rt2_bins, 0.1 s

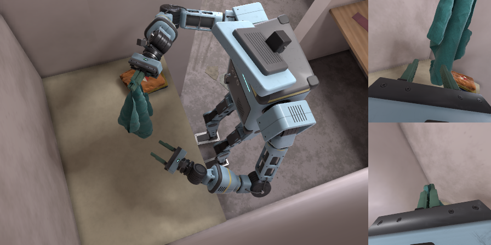R 583 18 634, 69 72 -4, 70 -68 -20, 3. L 520 165 284, 66 -75 3, -75 -66 0, 55. Base. Camera 665 547 1670, -20 -32 -93, -95 29 11

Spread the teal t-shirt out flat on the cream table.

0 125 127 127 130 132 135 245 125 127 129 128 128 126 127 128 128 128
